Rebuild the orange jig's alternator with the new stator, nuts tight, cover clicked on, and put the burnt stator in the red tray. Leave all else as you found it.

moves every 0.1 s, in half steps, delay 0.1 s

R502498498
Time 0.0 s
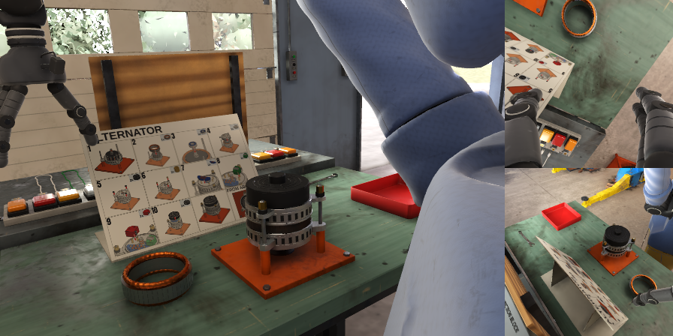C515 R401533424501600500444500417153t500408677i515590678m485590678e514443416

B500497496
B498490485
R502496500 B496481471
B495471457
B493463446
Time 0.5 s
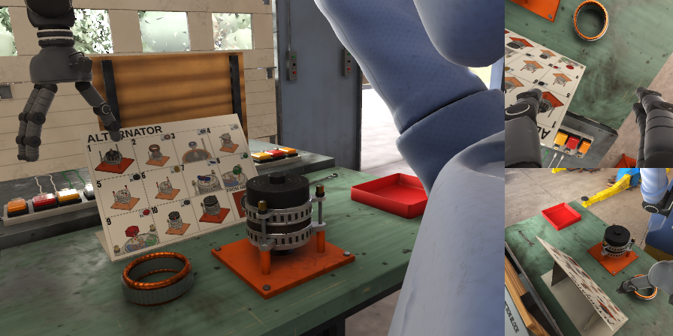C515 R414532436501600500439501421153t500408677i515590678m485590678e524443421

B491457436
B491454430
B490452427
B490451428
B490453431
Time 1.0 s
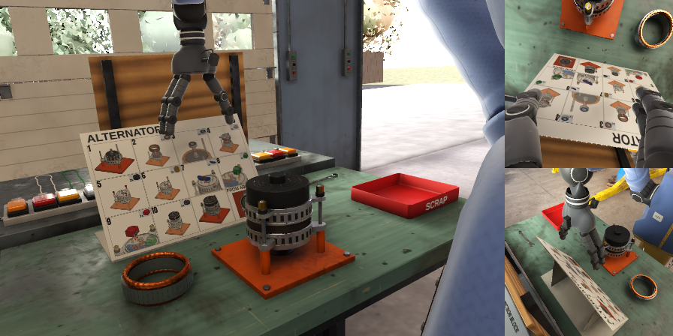C515 R473533482501600499422500438153t500408677i515590678m485590678e573443439

B491457436
R497498494 B493464446
B495472458
B497482473
B499492487
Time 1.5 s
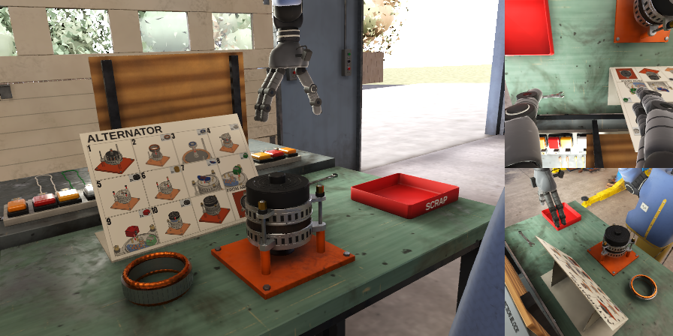C515 R524532505500600499411500454153t500408677i515590678m485590678e619443445

hold
hold
hold
hold
R495500472t500505500i500495500m500495500 B500500500
